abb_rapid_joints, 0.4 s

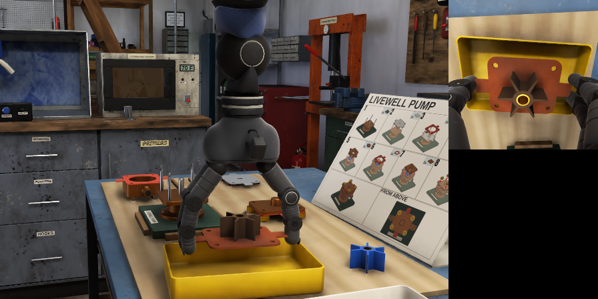R joints 120 52 -125 137 -70 4 7, 529 -283 82, 0 0 -100, -96 29 0, 138, tips 0 -81 178, 15 79 179, -15 80 179. Torso joints 656. Base. Camera 152 -927 331, 47 87 -16, 88 -47 1
MoveAbsJ [119.9,52.3,-125.1,137.0,-70.2,4.4,6.7], vmax, fine, tool0;
g_MoveTo 138.1;
Set_thumb [0.0,-81.1,177.6];
Set_index [15.2,79.2,179.1];
Set_middle [-15.2,79.9,178.8];
Set_torso [656.1];
Set_base [0.0,0.0,0.0];

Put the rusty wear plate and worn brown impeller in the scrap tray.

MoveAbsJ [119.4,52.1,-125.5,136.8,-69.8,3.6,6.8], vmax, fine, tool0;
g_MoveTo 123.1;
Set_thumb [0.0,-73.2,179.3];
Set_index [15.2,73.9,180.3];
Set_middle [-15.2,74.0,180.6];
